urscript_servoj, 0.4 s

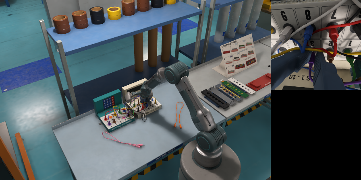R joints -2 42 99 -33 16 55, 705 -13 65, 43 -13 -89, 37 93 4, 10. Torso joints 204. Base. Camera -483 817 1347, 65 -42 -63, -57 -82 -3
servoj([-0.0363, 0.7308, 1.7339, -0.5800, 0.2761, 0.9517])
rq_move(226)
set_torso([0.204])
set_base([0.000, 0.000, 0.0000])

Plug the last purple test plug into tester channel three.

servoj([-0.0362, 0.7542, 1.7307, -0.6130, 0.2608, 0.9873])
rq_move(255)
